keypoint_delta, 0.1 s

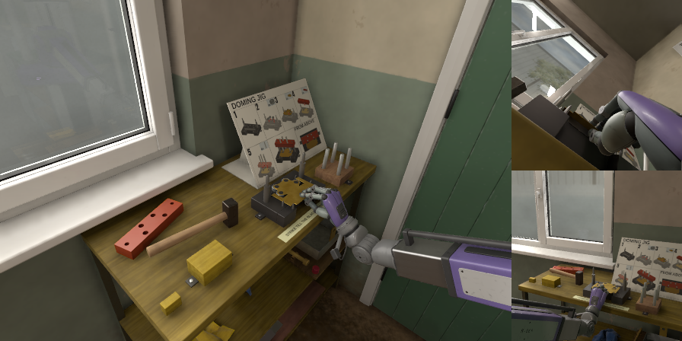R 162 555 718, -73 14 66, -11 -99 9, 0, tips 15 41 121, 23 53 121, 6 54 122, -8 29 65, -17 31 57. Base. Camera 1367, 1 55 84, 100 -3 0

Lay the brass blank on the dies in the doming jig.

R500500500500500500500500500t500499500i500501500m500501499r500500499l500500501 B500500500
